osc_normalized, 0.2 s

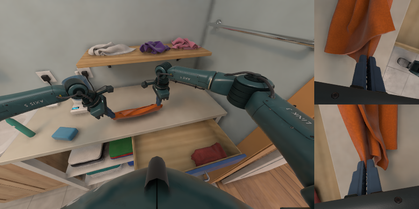R 565 -8 994, 8 11 -99, 92 37 11, 4. L 472 231 995, 22 -27 -94, -92 -37 -11, 4. Base. Head 0 43. Camera 112 0 1404, 73 0 -68, 0 -100 0

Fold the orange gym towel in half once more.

[0.007, 0.000, 0.205, 0.021, -0.070, -0.023, 0.93, 0.033, 0.008, 0.209, 0.032, -0.075, -0.024, 0.93, 0.000, 0.000, 0.000, 0.000, 0.000]
